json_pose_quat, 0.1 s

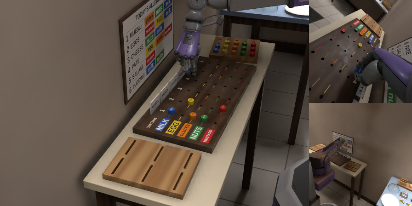R 637 316 74, -2 -19 -98, 3 98 -19, 13, tips 15 33 122, 23 61 123, 6 61 123, -8 28 64, -17 30 57. Base. Camera 278 1533 742, 32 -78 -54, -93 -37 -2
{"arm": {"position": [0.637, 0.316, 0.074], "rotation": [0.006, -0.014, -0.995, 0.094], "gripper": 0.013, "thumb": [0.015, 0.033, 0.122], "index": [0.023, 0.061, 0.123], "middle": [0.006, 0.061, 0.123], "ring": [-0.008, 0.028, 0.064], "little": [-0.017, 0.030, 0.057]}, "base": [0.000, 0.000, 0.000]}

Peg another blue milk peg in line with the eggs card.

{"arm": {"position": [0.638, 0.377, 0.074], "rotation": [0.006, -0.022, -0.994, 0.107], "gripper": 0.000, "thumb": [0.016, 0.047, 0.117], "index": [0.022, 0.056, 0.122], "middle": [0.006, 0.053, 0.119], "ring": [-0.008, 0.029, 0.063], "little": [-0.016, 0.031, 0.058]}}
